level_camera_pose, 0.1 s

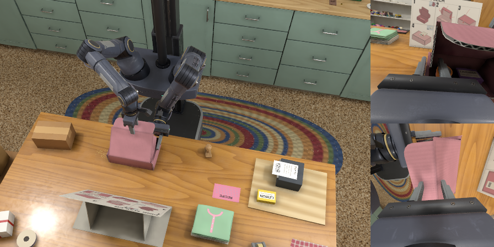R -259 1436 990, -1 100 -3, -22 -3 -98, 44. L -172 1535 942, -19 16 -97, -98 -2 19, 30. Base. Camera 1627, -1 82 58, 100 1 0
R435859497499600497478497402044 L457884486481516403402498519030 B500500500

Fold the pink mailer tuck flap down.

L457883488
